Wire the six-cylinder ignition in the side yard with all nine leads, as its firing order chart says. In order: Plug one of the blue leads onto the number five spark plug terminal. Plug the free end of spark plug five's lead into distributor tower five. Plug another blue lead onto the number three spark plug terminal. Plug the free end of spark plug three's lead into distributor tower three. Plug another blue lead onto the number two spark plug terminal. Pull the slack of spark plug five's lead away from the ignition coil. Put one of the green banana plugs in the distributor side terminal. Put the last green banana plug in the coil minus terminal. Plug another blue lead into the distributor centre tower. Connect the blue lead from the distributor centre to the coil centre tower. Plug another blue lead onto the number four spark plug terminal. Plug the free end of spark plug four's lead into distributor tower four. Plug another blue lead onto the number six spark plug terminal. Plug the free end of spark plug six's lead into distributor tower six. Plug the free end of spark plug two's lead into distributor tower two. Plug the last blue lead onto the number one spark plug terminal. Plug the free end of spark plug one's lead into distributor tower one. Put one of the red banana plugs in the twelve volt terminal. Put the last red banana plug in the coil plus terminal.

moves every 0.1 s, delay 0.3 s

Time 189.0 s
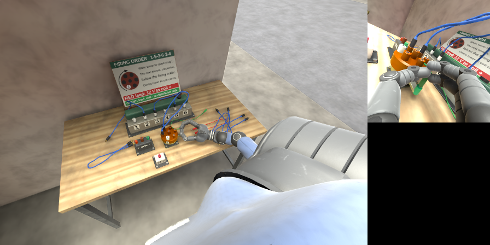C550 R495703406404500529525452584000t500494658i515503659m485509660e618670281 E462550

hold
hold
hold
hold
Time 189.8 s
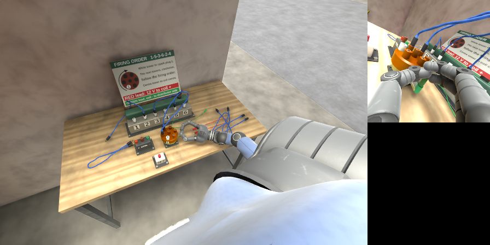C550 R495703406404500529525452584000t500495658i515498657m485510660e618670281 E462550

R499503498t500516487i500490493m500481490
R500499498t500506492i500499497m500490494e502498500
R500498499t500492500i500513502m500503499e502498501
Rt500485502i500520503m500509500e500499501
R499499498t500484503i500517504m500511501
R499499498499500501500t500488501i500515503m500510501
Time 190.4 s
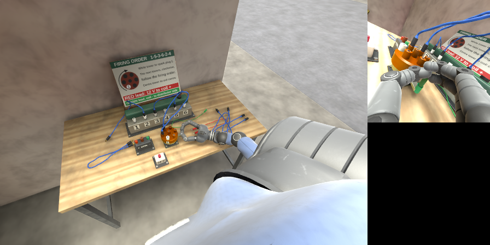C551 R495702406404500529525452584000t500494658i515499657m485509660e619670281 E462550

R499499499496500502500t500496500i500509502m500504501
R500501499491500503500t500500499i500508501m500501500
R500503499486500504500i500501500m500499500
R500504500482500505500t500501500i500498500
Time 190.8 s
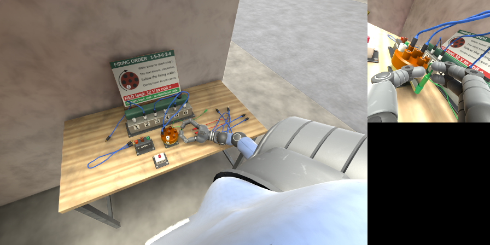C551 R495703405404500529526456586018t500478659i515518660m485520660e618670280 E462550

R500505500480500505500m500499500
R500504499481500505500m500499500
R500503499485500505500
R501502499489500504500
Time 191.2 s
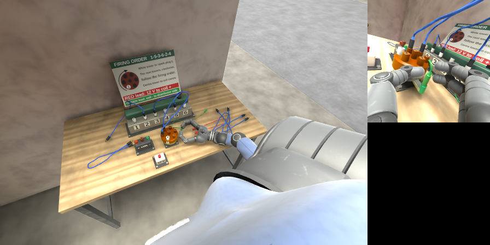C551 R495705406404500529528477593018t500479659i515520660m485519660e615673279 E462550

R500500499494500502500
R499499499498500500500
hold
hold
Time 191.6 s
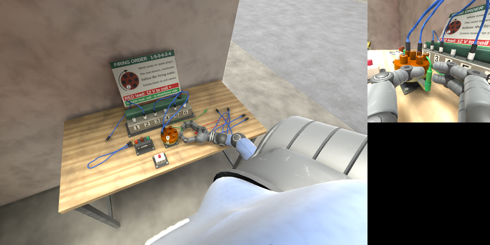C551 R495707406404500529529500596017t500480659i515519660m485519660e612675278 E462550

Rt500504500i500495500m500496500
Rt500505500m500495500
Ri500495500m500495500
Rt500504500i500495500m500500499
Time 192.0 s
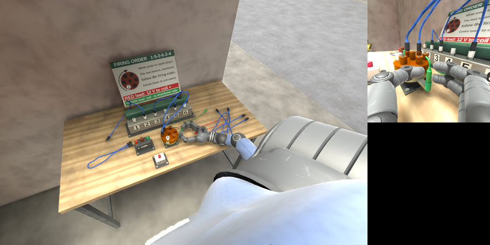C551 R495707406404500529529500596015t500480659i515518660m485518660e612675279 E462550

Rt500501500i500495500m500501500
Rt500499500i500495500
Ri500494500
Ri500494499
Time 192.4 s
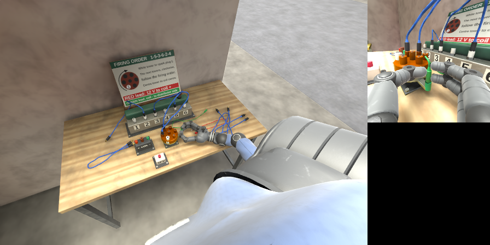C551 R495707406404500529529500596007t500485659i515512661m485517660e612675278 E462550

Ri500494499
Rt500501499i500498498m500499499
Rt500509495i500492495m500493496
R500498498t500517490i500487491m500486493
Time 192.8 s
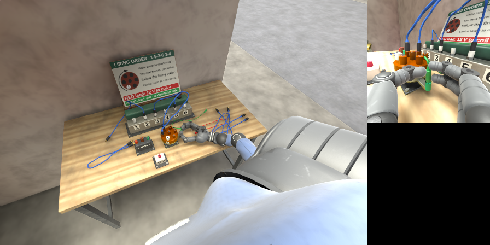C551 R495707406404500529529500596007t500483659i515508661m485517660e612675278 E462550

Rt500521486i500482488m500483491
Rt500519488i500484489m500485492
Rt500516490i500486491m500486493
Rt500513492i500488493m500488495
Rt500511494i500489494m500489496
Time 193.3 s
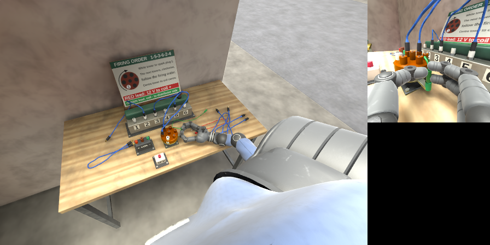C551 R495707406404500529529500596000t500487657i515506660m485514659e612675278 E462550

R500500499t500509495i500491495m500491497
R500501499t500508496i500492496m500493497
Rt500506497i500494496m500495498
Rt500504499i500495498m500497499
R499501499t500503499i500496498
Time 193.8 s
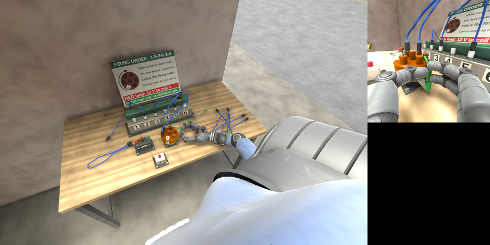C551 R495707406404500529529500596001t500487658i515506661m485514660e612675279 E462550

hold
hold
R500500498
R500499498
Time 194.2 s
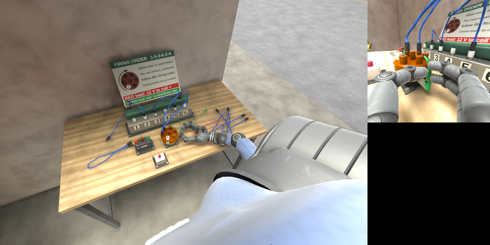C551 R495707406404500529529500596003t500486659i515507662m485514660e612675279 E462550

R500498498
R500497499
hold
R499497499
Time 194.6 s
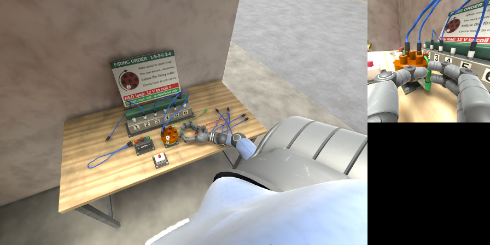C551 R496707406404500529529500596003t500486659i515507662m485514660e612675278 E462550

hold
hold
R500498498
R500499498t500501498i500500497m500499499
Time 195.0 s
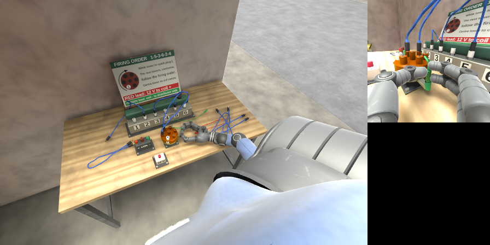C551 R496707406404500529529500596003t500486659i515507662m485514660e612675278 E462550

Rt500496499i500507498m500503499
Rt500493500i500512498m500506500
R502497498t500493501i500511499m500506500
R504494498t500495500
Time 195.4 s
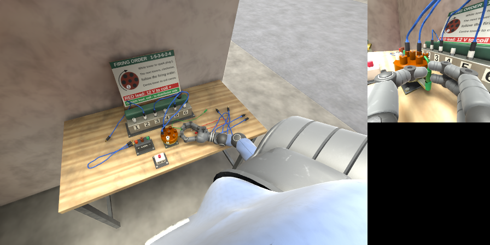C551 R496707406404500529529500596006t500484658i515510661m485515660e612675278 E462550

R507491497500500499500t500498500
R511489495499500497500i500501500
R518484493499500495500
R524480492498500493500
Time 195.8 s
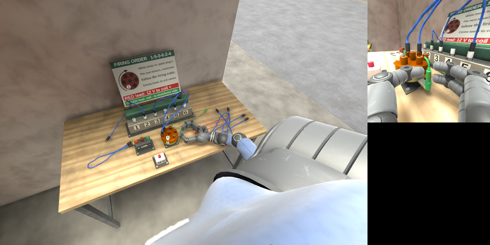C551 R497705406404500529529500596020t500478659i515520660m485521660e614674277 E462550

R528477491497500491500
R529477490497500489500
R530477491497500487500
R528478491497500487500
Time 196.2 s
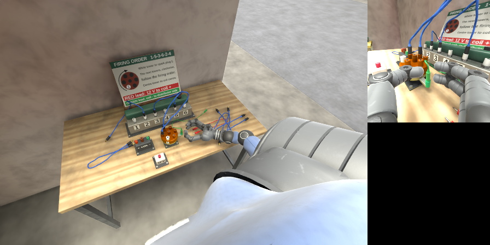C551 R507697402405512529529500596021t500478659i515521660m485521660e624667273 E462550

R523481492497500490500
R517487494498500493500
R509493497499499496500
hold
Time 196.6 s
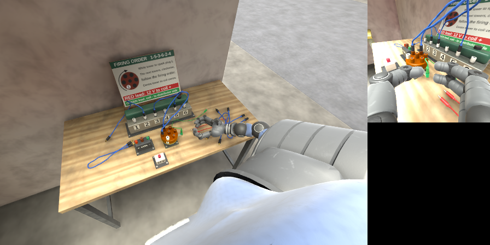C551 R518690399409529528529499596021t500478659i515521660m485521660e637656272 E462550

R499499500500500500500
hold
R500498500501500499500
R503499504506501494500
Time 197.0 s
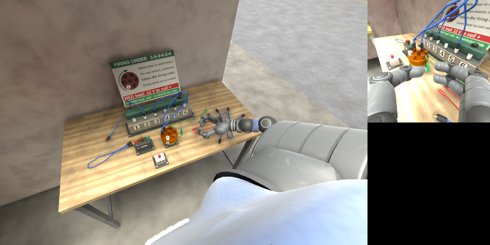C551 R522688398410534527529500596021t500478659i515521660m485521660e640653272 E462550

R507499509512503489500
R512499514518504482500
R515500519522504477500
R516499521524504474500
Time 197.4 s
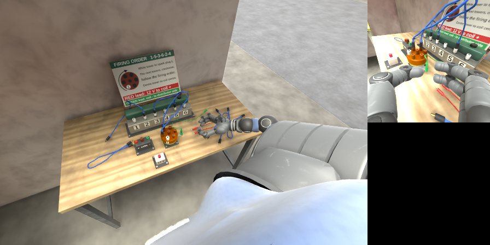C551 R523688400414539532530488595021t500478659i515521660m485521660e641652271 E462550

R516500522524505472500
R517500523522505471500e500500498
R517501523521504471500e497504500
R517501524520504470500
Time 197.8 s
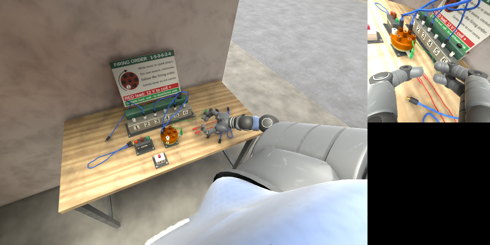C551 R530689409431552551525451584021t500478659i515521660m485521660e644649270 E462550

R518501525518505469500
R518500525514505470500
R516500523511505472500
R517500524509505474500
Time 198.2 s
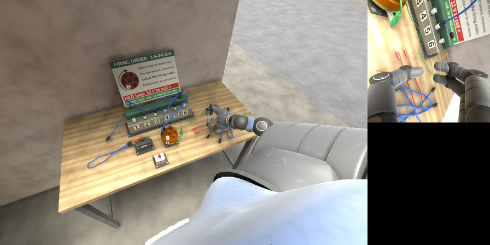C551 R539689421459557571500422563021t500478659i515521660m485521660e641653271 E462550

R518500525506505475500e490507524
R519500526502507475500
R521498528496509478500
R521498529491510481500
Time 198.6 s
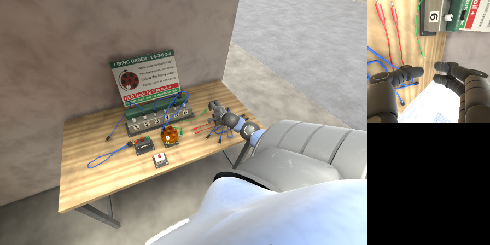C551 R548690433488557582470420552021t500478659i515521660m485521660e635657278 E462550

R514499526487508486500
R508501521485506490500
R503502516484503492500e432544514
R499504513484500494500e420546511
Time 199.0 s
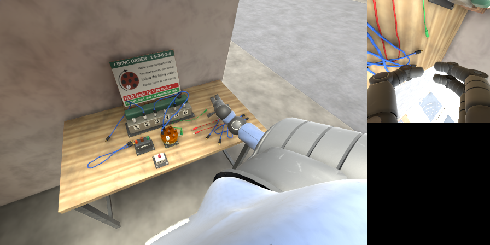C551 R558690445516563576454436562021t500478659i515521660m485521660e629659297 E462550

R495508511484497496500
R492510511484496497500
R490511511483494498500
R488515510482491499500e428514526
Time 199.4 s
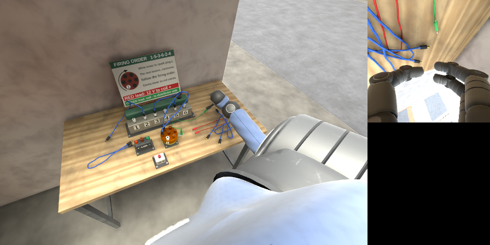C551 R560693452525577559450458576021t500478659i515521660m485521660e598678302 E462550

R485517510481489500500e437505530
R482519510479486502500e441498536
R479521511477483504500e441491542
R476524510478482507500e443486544
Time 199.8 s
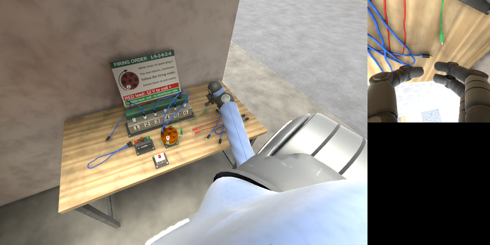C551 R555701457519591536438483577021t500478659i515521660m485521660e566685312 E462550

R476523509480482508500
R480519506484484508500
R486512504489488507500
R491506500494493504500
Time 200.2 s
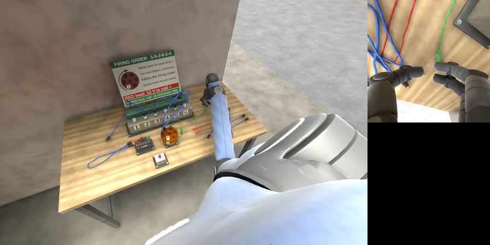C551 R545713461504600506420499559021t500478659i515521660m485521660e541679330 E462550

hold
hold
hold
hold
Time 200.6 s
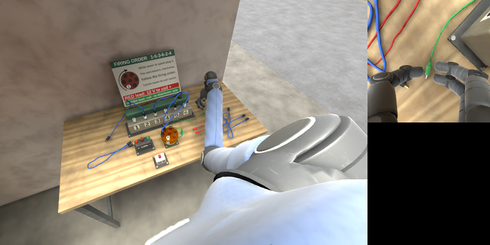C551 R541717462497600495413500549021t500478659i515521660m485521660e534675336 E462550

hold
hold
R501498500
hold
hold
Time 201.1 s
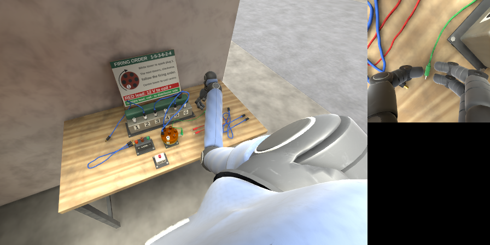C551 R541717462497600495413500549021t500478659i515521660m485521660e534676336 E462550

hold
R500505499500506500500
R501512499500511500500
R502516499501510500500
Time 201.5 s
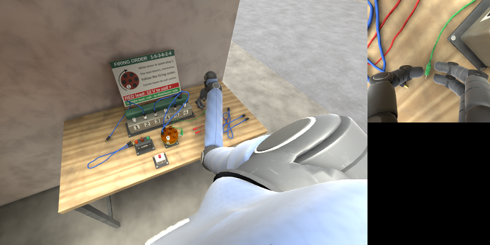C551 R541717462497600495413500549021t500478659i515521660m485521660e534675337 E462550

R501515500501506500500
R500511499
R500506499500501500500
hold
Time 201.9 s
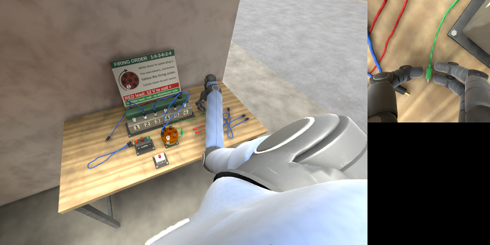C551 R541724463496600496421500561021t500478659i515521660m485521660e536676335 E462550

R500501498m500500501
hold
Rm500500502
R500501498498500501500t500504500i500496500m500497501
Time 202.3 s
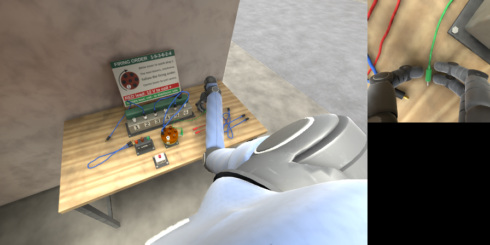C551 R542725463496600496421499562020t500478658i515521660m485521659e536676335 E462550

R501497498490500507500t500505500i500495500m500496501
R500493498484500513500i500495500
R498494499488500510500t500503500i500495500m500496501
R499496498495500503500t500503500i500495500m500496501
R500496497t500503500i500495500m500496501
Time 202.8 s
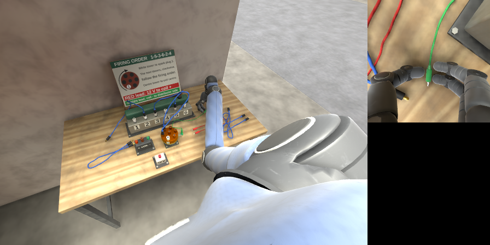C551 R542724463486598484421499562012t500482658i515517660m485517659e531671344 E462550

Rt500503500i500495500m500496501
Rt500504500i500495500m500495500
Rt500499500i500499500m500499500
Rt500502498i500499499m500498498
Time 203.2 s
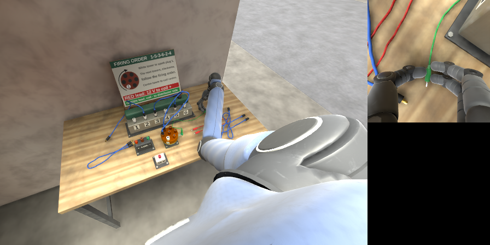C551 R541724462483596480421499562005t500485659i515512660m485514660e530669345 E462550

Rt500505496i500498498m500496497
Rt500507495i500496497m500495497
Rm500494497
Rt500507496i500496498m500492496
